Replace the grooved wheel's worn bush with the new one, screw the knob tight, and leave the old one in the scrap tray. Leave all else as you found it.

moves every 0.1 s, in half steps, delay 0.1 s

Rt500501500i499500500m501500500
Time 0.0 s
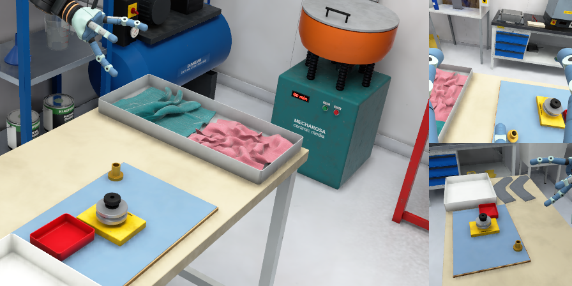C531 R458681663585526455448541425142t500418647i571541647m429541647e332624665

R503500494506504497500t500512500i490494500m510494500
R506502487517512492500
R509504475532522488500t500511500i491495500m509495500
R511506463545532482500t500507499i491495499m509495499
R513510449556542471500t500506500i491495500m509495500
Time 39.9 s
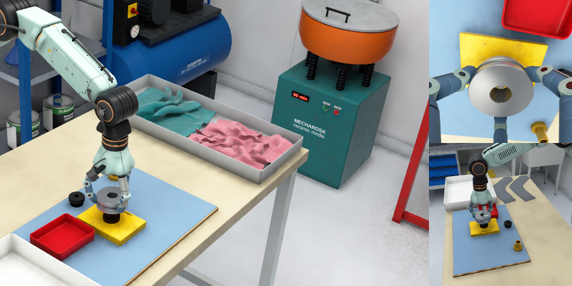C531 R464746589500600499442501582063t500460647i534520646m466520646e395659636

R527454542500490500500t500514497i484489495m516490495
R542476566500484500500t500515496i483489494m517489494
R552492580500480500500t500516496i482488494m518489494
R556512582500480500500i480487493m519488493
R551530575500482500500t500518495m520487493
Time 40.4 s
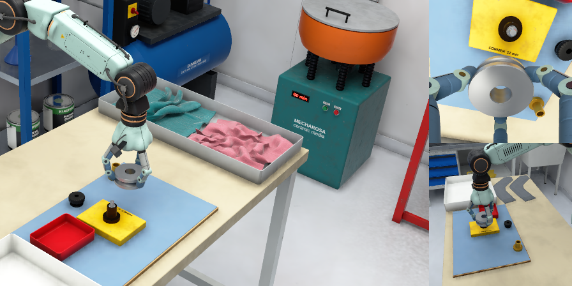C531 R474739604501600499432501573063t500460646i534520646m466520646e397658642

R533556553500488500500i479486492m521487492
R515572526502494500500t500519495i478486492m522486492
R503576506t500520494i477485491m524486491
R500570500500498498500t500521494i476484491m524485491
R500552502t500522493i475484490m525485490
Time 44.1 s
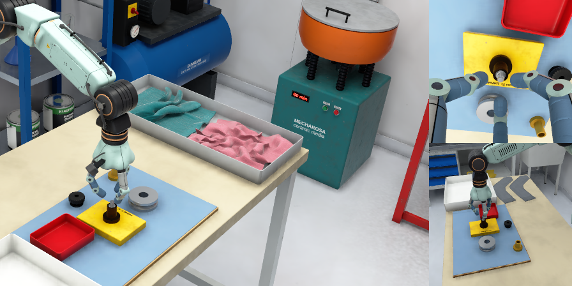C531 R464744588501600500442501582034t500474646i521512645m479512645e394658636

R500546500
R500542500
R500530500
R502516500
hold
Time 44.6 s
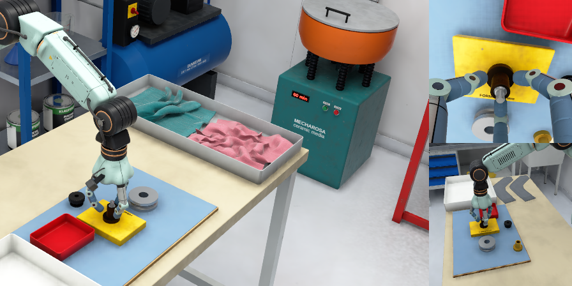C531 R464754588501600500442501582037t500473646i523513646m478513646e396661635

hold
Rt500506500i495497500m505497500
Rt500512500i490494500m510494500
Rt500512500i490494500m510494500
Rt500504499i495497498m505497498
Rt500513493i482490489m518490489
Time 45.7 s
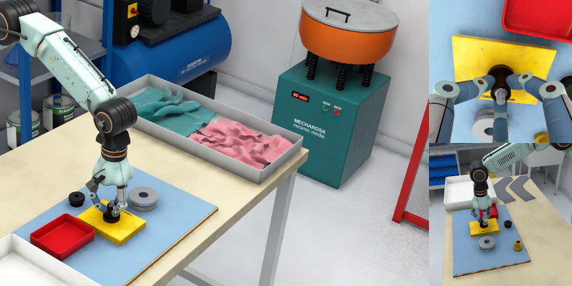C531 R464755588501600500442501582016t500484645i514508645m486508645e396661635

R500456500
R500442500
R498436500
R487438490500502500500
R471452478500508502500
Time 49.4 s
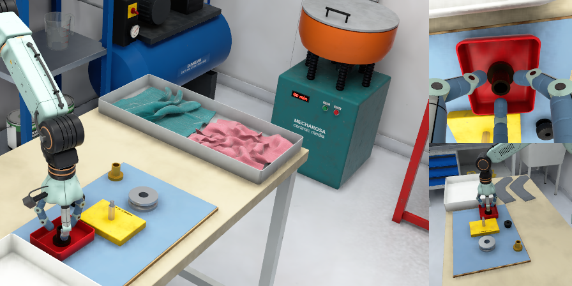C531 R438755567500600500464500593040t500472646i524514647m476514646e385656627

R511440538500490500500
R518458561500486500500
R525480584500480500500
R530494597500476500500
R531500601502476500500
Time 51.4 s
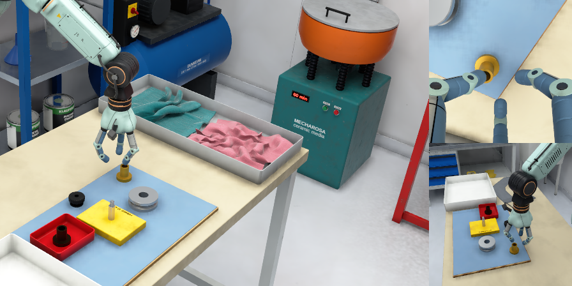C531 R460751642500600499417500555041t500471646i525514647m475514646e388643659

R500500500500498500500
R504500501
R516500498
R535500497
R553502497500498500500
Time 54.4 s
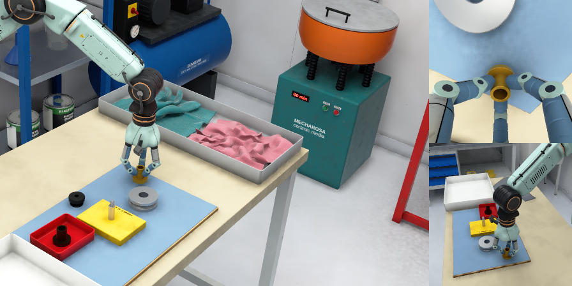C531 R476759640500600500415501553017t500484645i514508645m485509645e401656657

R500460500m527484481
R500440498
R499428494t500524486i471484478m530482477
R495428479500504500500t500527483i468482473m533480472
R489440462500510500500t500529480i465480469m536479468
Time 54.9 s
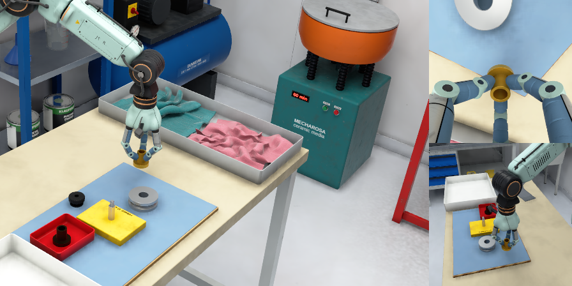C531 R476745638501600500416501554017t500484645i514508645m485509645e397651658

R484460437500514500500
R480482419500518500500i466480470
R478496406500520500500t500528481
R475502402500522502500
R475504402500522500500
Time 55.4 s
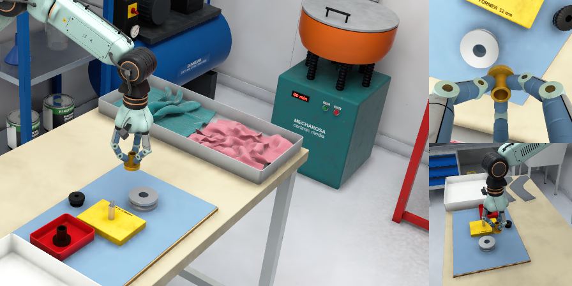C531 R471738618501600500425501566016t500485644i514508645m485509645e393650651

R477504400500522500500
R476502404500520500500
R477502412498518500500
R483502431498516500500
R490500456500510500500t500528482m535478468
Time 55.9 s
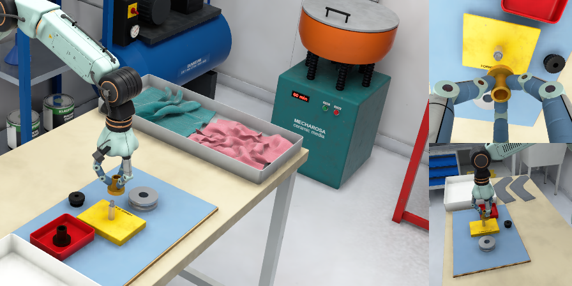C531 R465739593501600500439501579016t500485644i514508645m485509645e393655640

R495500479
R499500494498502500500
hold
hold
R500510500
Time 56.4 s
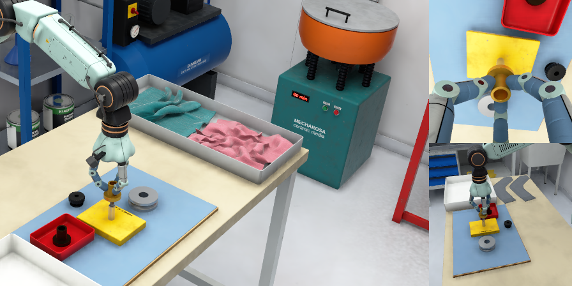C531 R464739588501600500442501582016t500485645i514508645m485509645e393657637

R500524500
R500530500
R502528500
R500528500
R500528500i466481470m536477467
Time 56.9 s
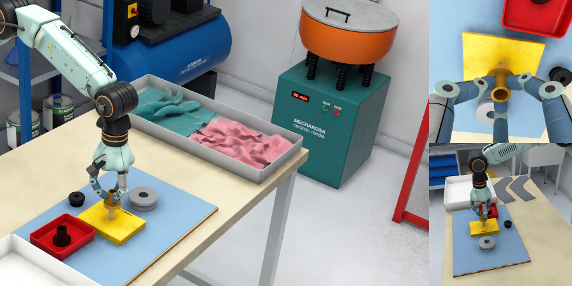C531 R464746588501600500442501582016t500485645i514508645m485509645e394659636

R500532500
R500536502
R500532502
R500524500t500522487i473484479m529482477
R500514502t500508496i490494494m511493494
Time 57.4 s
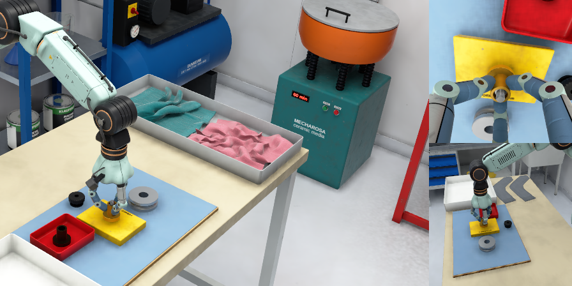C531 R464754588501600500442501582016t500485645i513508645m485508645e396661635

Rt500499500i501501500m499501500
Rt500497500i502502500m497502500
R502502500t500496500i504503500m496503500
Rt500493501i507504501m494504501
R500500500t500493501i508505501
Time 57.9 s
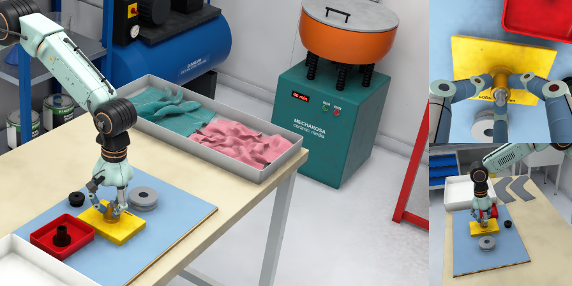C531 R464755588501600500442501582025t500480645i517510645m482511645e396662635

Ri505503501
hold
hold
hold
R500482500t500487500i511506500m489506500
R502462502t500475500i521512500m478512500
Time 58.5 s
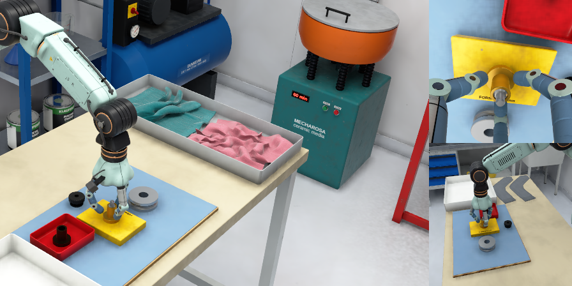C531 R464755588501600500442501582037t500474646i523514646m478513646e396662635

R507446509500498500500t500473500i523513500m476514500
R513442522500494500500t500482500m483510500
R528456544500488500500i509505500
R544478564500484500500
R554496578500482502500
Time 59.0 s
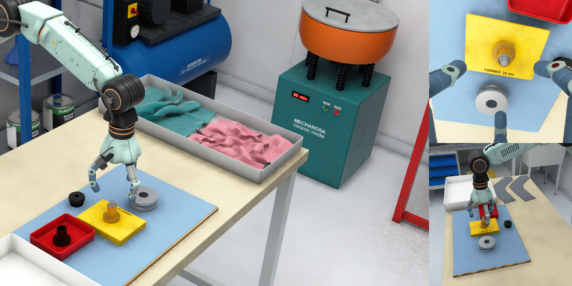C531 R469742596501600499437501578092t500445647i547527646m453527647e395658639

R554508578500482502500
R548532567502484500500
R534552551502488498500
R518554529500492498500
R507540509
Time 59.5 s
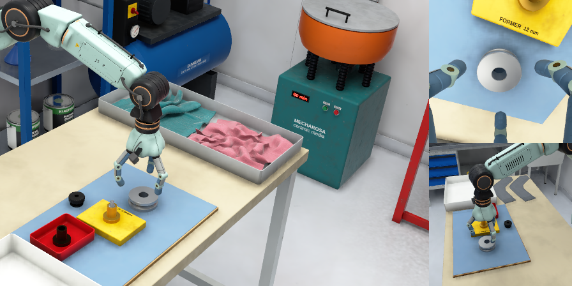C531 R480750613500600500427501568093t500445647i547527647m453527647e403662645

R500522502
R500508500
hold
hold
R500516500t500501500i499499500m501500500
R500532500t500506500i494496500m506496500
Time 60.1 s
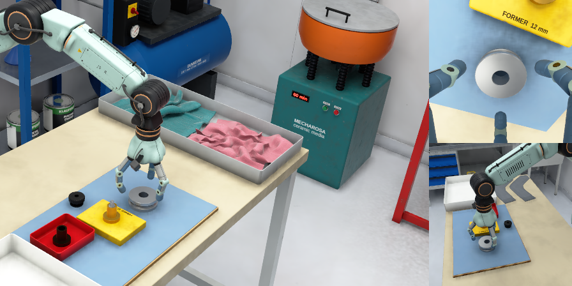C531 R481754614501600499426501568093t500445647i547527647m453527647e404664646

R500536498t500501500i499499500m500499500
R500534498t500507500i492495500m508495500
R500524500t500499500i501501500m499501500
R500514500
hold
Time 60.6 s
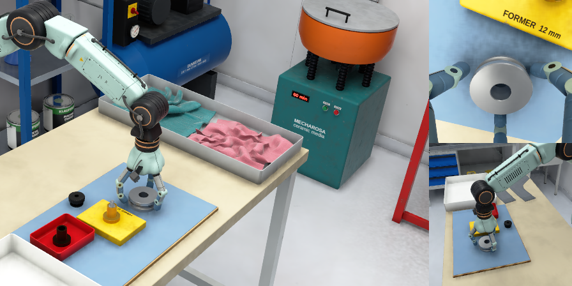C531 R481762613501600500426501568082t500451647i542524647m458524647e406667645

R500502500
Rt500506500i495497500m505497500
Rt500512500i490494500m510494500
Rt500512500i490494500m510494500
Rt500512500i490494500m510494500
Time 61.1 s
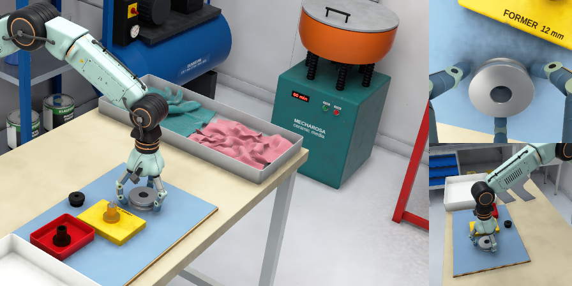C531 R481763613501600499426501568079t500453647i541524647m459524647e406667645

Rt500505499i494496499m506496499
Rt500517495i478487492m522487492
Rt500530488i464479481m536479481
Rt500535485i458476476m542476476
Ri460477477m540477477
R498494502500500500500i460477478
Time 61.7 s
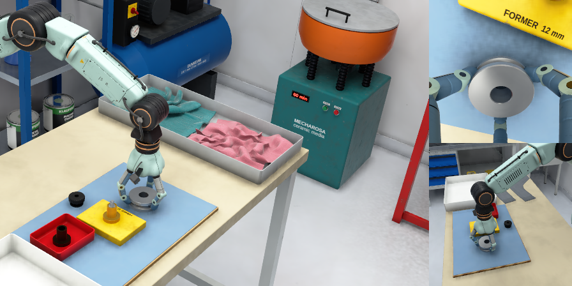C531 R481763613501600500426501567061t500462646i533519645m467519646e406668644

R498488502t500533486m540478478
R500472500t500532487
R500452500
R500434500
R497416496500502500500t500531488i461476479m539477479
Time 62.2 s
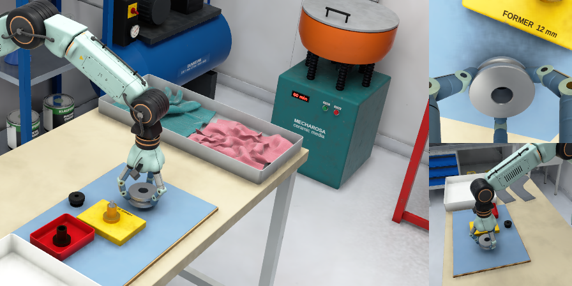C531 R481759613500600500426500567060t500463645i533520646m467519646e405666645

R488418482500504500500
R476432467500508500500
R461458446500514500500
R451478431500518500500
R446492422500518500500t500530488i463476479m539479479
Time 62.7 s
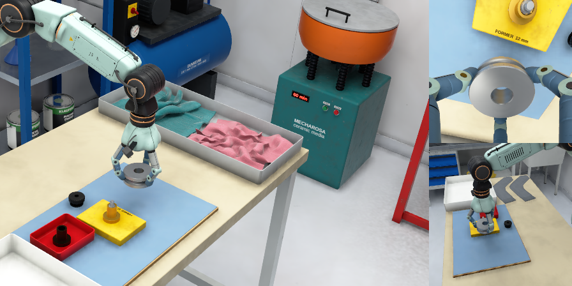C531 R476741606501600500431501572060t500463645i533520646m466519646e399659644

R447498424500518500500
R457502442500514502500
R471498460500510502500
R486496480
hold
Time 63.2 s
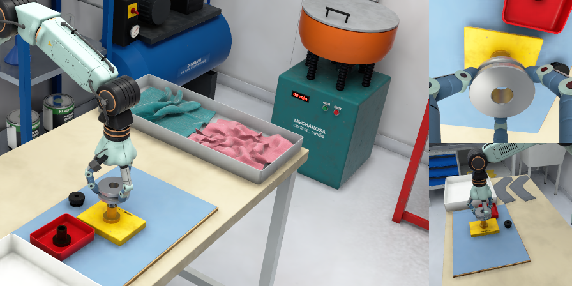C531 R464742589500600500442500581060t500463645i533520646m467520646e394658637

hold
hold
R500506500
R500518500
R500522500
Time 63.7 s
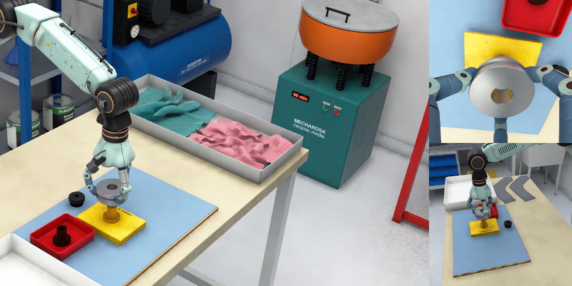C531 R464743588500600500442500582060t500463645i533520646m467520646e394658636

R500520500
R500518500
R500514500
hold
hold
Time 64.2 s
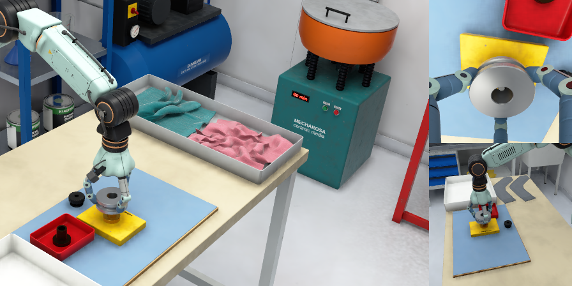C531 R464748588500600500442500581060t500463645i533520646m467520646e395660635

hold
R498502502
R500496502
hold
hold
hold
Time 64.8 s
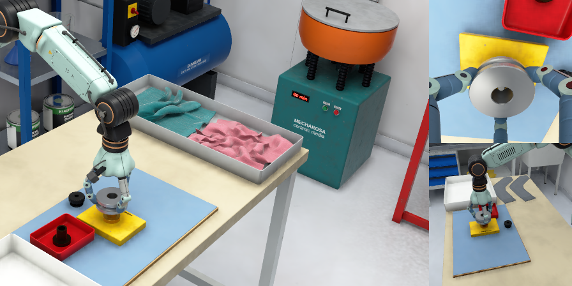C531 R464749588500600500442500581060t500463645i533520646m467520646e395660635

R500496502
R500500502
R500502502
hold
hold
hold
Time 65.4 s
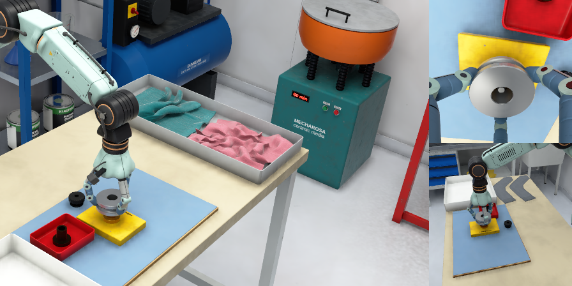C531 R464750588500600500442500581060t500463645i533520646m467520646e396660635

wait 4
R498508502
R498520502
R498524502
R498526502t500523492i470481486m531484486
R498516502t500508498i489493497m511494497
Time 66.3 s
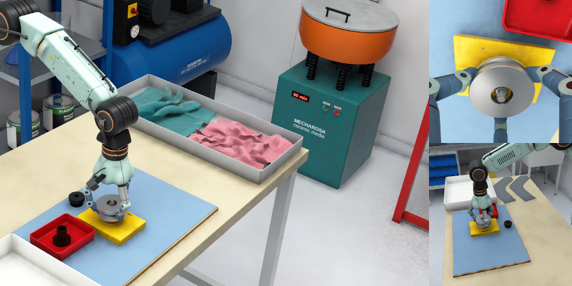C531 R464755588500600500442500581060t500463645i533520646m467519646e396661635

Rt500499500i501500500m499500500
Rt500497500i503502500m497502500
Rt500497500i504503501m496503501
Rt500488500i511507500m488507500
Rt500486500i512508500m487507500
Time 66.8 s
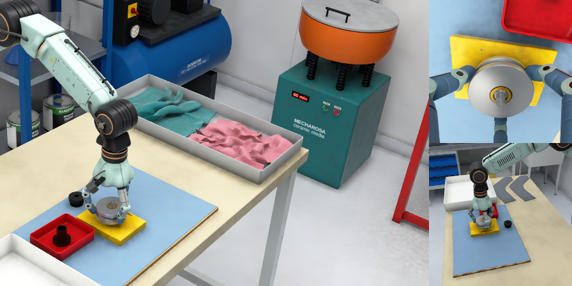C531 R464756589500600500442500581069t500458646i537521646m463522646e397662635

Rt500490501i508505500m492504500
Rt500497500i502501500
Rt500501501
Rm501500500
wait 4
R502502498
hold
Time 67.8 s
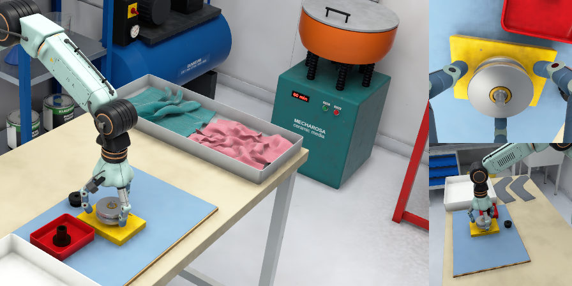C531 R464756589500600500442500581090t500447647i545526646m454527646e397662635

hold
hold
R500484500
R500466500
R498446502
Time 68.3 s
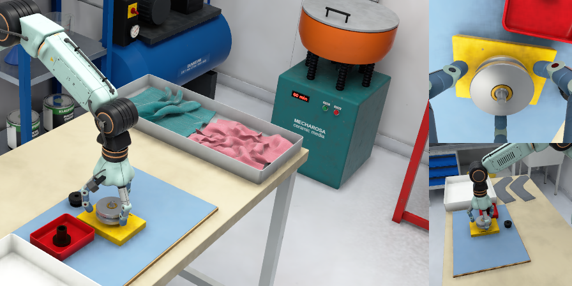C531 R464754588500600500442500581090t500447647i545526646m454527646e397662635

R496438503t500505500i494497501m506496501
R480448515t500511500i489494501m511493501
R457464533t500511499
R439482546t500512500i490494500m510494500
R430496555500500500500t500505499i494496498m506497498
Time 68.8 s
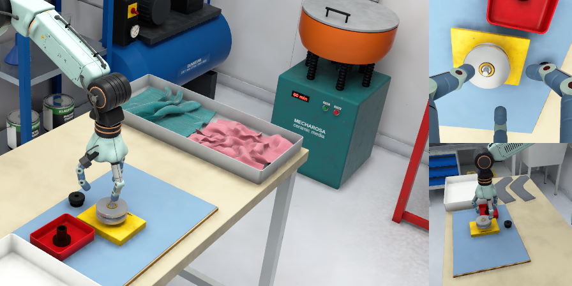C531 R458741593500600500442501582069t500457647i536521647m463521647e390653639

R426510557t500516496i480488493m520489493
R431522551t500504499i495497499m505497499
R451544538t500514497i483490495m517490495
R469560524t500495502i508504503m493504503
R487554510t500495502
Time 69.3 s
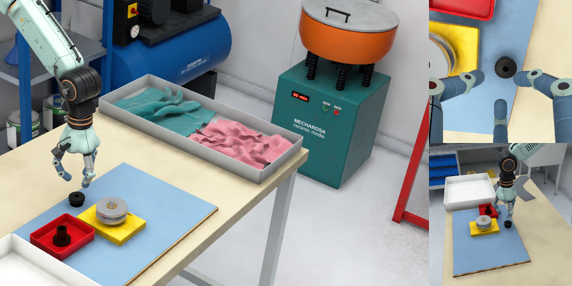C531 R441748606501600499442501582035t500472644i521512643m479512643e379640648

R496540503
R500522502
hold
hold
hold
R500512498t500502500i497499500m502498500
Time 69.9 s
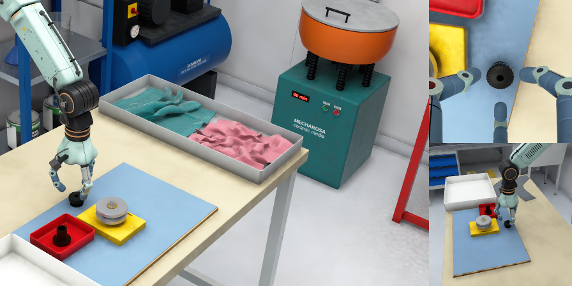C531 R440756607500600500442500581054t500465647i531517646m470517646e381642647

R500526498t500509498i489494497m510494497
R500530498t500504499i496498499m504498499
R500528500t500510497i488493496m512493496
R500520500t500497501i505503502m496503502
R500512500i505503502m495503502
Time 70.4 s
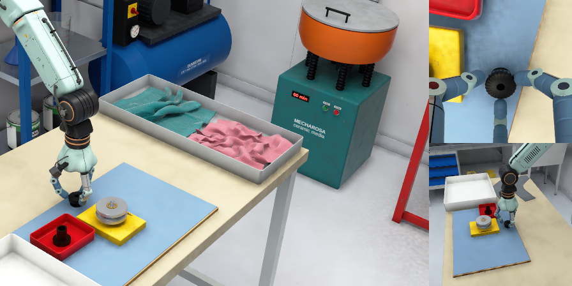C531 R440761607500600500442500581040t500471645i524513645m476514645e383644645

Rt500494502i508505503m492505503
Ri503502501m496502501
Rt500505500i495497500m505497500
Rt500504500i495497499m504497499
Rt500514496i482490493m518489493
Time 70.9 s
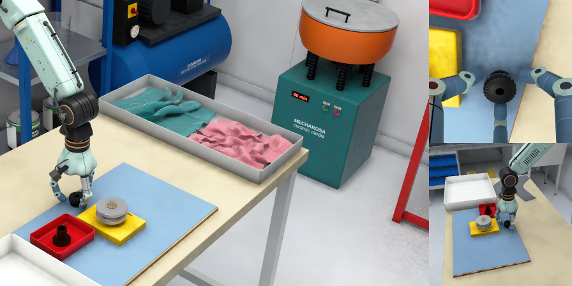C531 R440763607500600500442500581049t500468647i528516647m472516647e384645645

R500502500t500505500i496498500m504498500
Rt500501501i501500501m499501501
Rt500511496i487493494m514493494
Rt500524488i470483481m529483481
Rt500531481i462478470m538478470
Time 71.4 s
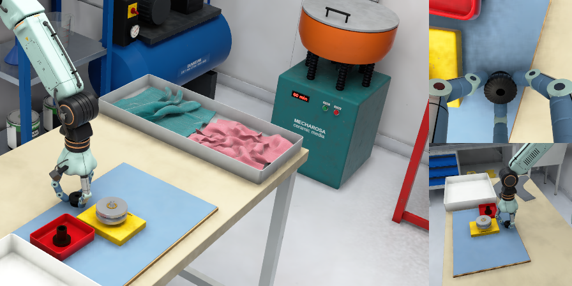C531 R440763607500600500442500581035t500475646i522512646m478513646e384645645

R500498500i463480472
R500494500t500529483
R500488500
R500474500m537477471
R500458500i464481472
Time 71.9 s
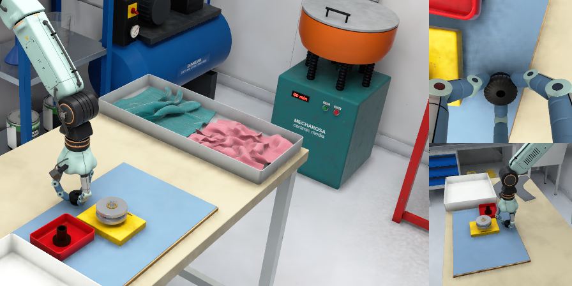C531 R440762607500600500442500581030t500477645i520511645m479513645e384645645

R500442500
R504430497
R516428486500498500500
R531440476500496500500i463482472
R552464460500494500500
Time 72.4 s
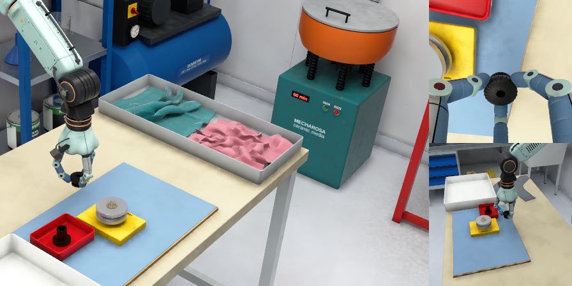C531 R441746606501600499442501581030t500477645i520511645m479513645e378640648

R567486448500492500500
R576500443500492500500
R574504443500492500500
R556506455500492500500
R538504469
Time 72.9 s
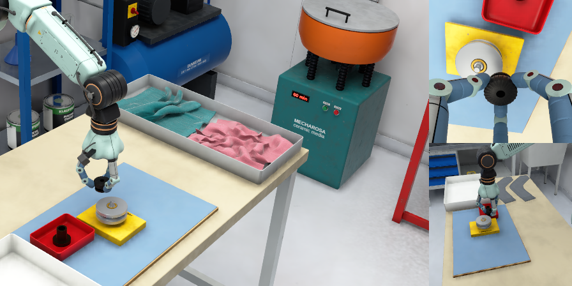C531 R459741592500600500436500577031t500477645i520511645m479512645e390652639

R518500486
R506500497
hold
R500500500
R500502500t500527484i463483472
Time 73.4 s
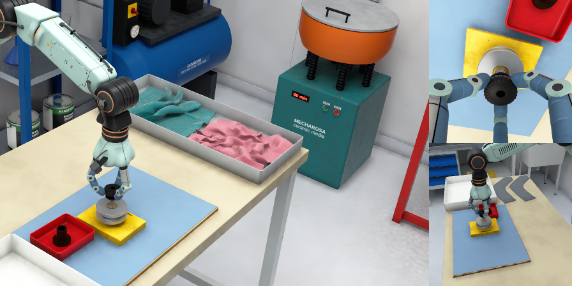C531 R464742588500600500435500576031t500477645i520511645m479512645e394658636

R500510498
R501520496
R498524498
R498522500
R500512500
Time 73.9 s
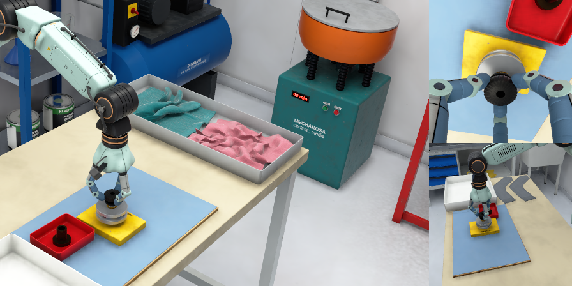C531 R464746588500600500435500576031t500478644i519512644m478512645e395659636

hold
hold
R500504500500526500500
R500504500500558500500
R500504502500588500500
R500504502500608500500
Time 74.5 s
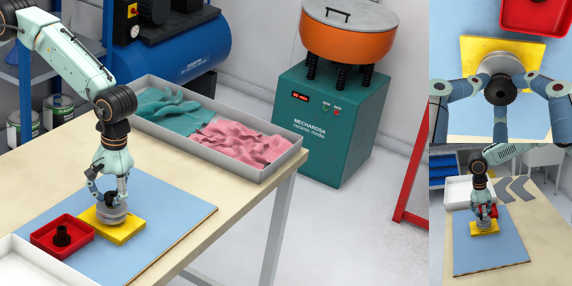C531 R464747588501600500451500587031t500478644i519512644m478512645e395659635

R500504502500618500500t500527485i463483473m538478470
R500504502500616500500
R500504502500618502500
R500504502500620502500
R502504502500618500500
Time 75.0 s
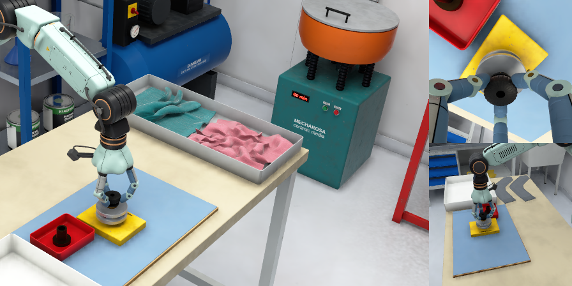C531 R463747588501600500553500585031t500478644i519512644m479512645e394659636

R502504502500620500500
R502504502502618500500
R502504502502618500500
R502504500500618500500
R504504501500618500500
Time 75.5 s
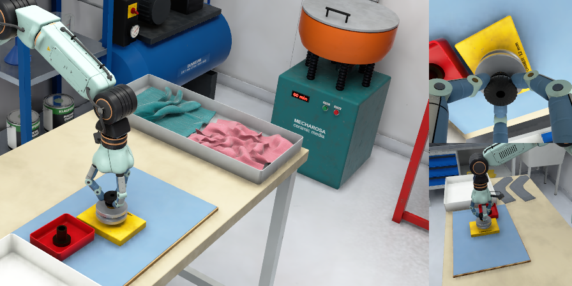C531 R464747589501600500600499492031t500478644i519512644m478512645e395659636

R504504501502618500500
R502504500502620500500
R502504498500620500500
R502504498500618500500
R502504498500618498500
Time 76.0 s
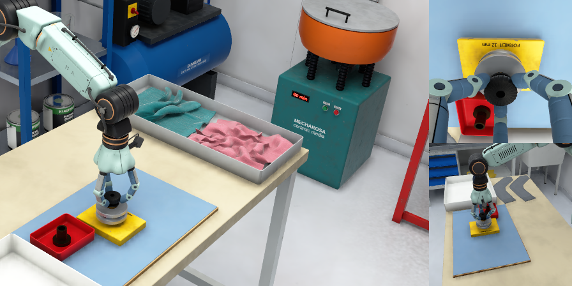C531 R464747589500600499538499407031t500478644i519512644m479512645e395659636

R502504498500616498500
R502504498502620498500t499526486m538479470
R500504498502620500500
R500504498500618500500
R500504498500618500500
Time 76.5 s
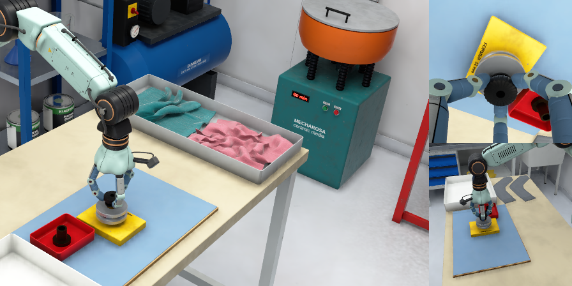C531 R464747588500600500434500425031t500478644i519512644m479513645e395660635

R500504498500620498500
R498504498500614498500
R498504500500596500500
R500504500500572500500
R500504500500542500500
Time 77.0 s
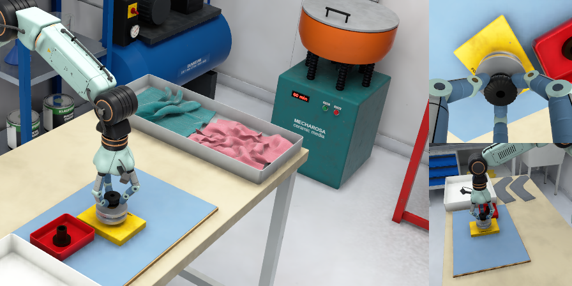C531 R464747588501600500402501518031t500478645i519512644m479513645e395660635

R500504500500516500500
hold
hold
Rt499520491i471486482m531483480
R500504500500494500500t500507497i489495495m512494495
